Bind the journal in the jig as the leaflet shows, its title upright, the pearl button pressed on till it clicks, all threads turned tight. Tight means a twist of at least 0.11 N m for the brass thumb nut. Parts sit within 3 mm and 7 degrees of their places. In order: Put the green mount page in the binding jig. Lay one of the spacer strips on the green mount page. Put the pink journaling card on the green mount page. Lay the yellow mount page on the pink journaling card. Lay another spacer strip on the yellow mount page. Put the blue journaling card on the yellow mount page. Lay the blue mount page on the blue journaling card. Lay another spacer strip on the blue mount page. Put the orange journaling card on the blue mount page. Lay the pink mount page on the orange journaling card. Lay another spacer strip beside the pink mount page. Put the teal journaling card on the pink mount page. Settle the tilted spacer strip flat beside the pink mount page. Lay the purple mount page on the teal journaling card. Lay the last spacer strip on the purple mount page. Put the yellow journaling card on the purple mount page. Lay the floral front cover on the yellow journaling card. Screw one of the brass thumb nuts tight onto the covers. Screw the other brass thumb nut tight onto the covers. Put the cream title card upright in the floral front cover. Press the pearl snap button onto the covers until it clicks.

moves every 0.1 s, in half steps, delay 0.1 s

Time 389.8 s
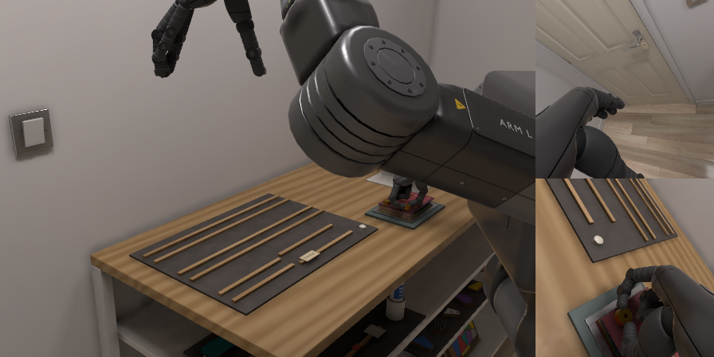C521 R592654597500600500401500515002t508534607i527558609m507544569r490541562l478541555e655606530 L482531424500600500600500492096t515512623i521394624m504394625r487393622l472396602e519528358

Rt508504497i495496497
Rt508504497i495495497m500500501
Rt507504497i496494497
Rt506505497i497494497
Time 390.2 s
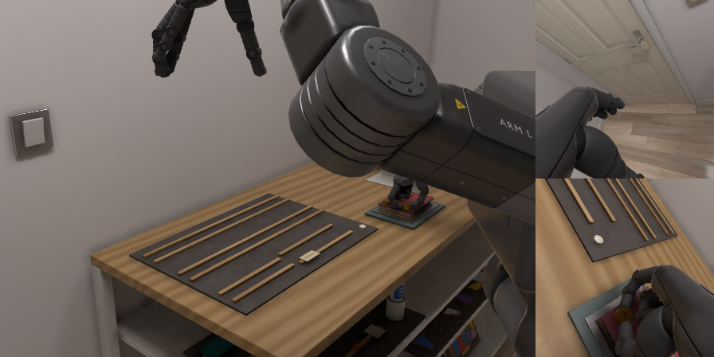C521 R592654597500600500401500515005t515533607i521562609m507544569r490541562l478541556e655606530 L482531424500600500600500492096t515512623i521394624m504394625r487393622l472396602e519528358

Rt505505497
Rt502499499i498500499
Rt502498499i499504499
Rt501497500
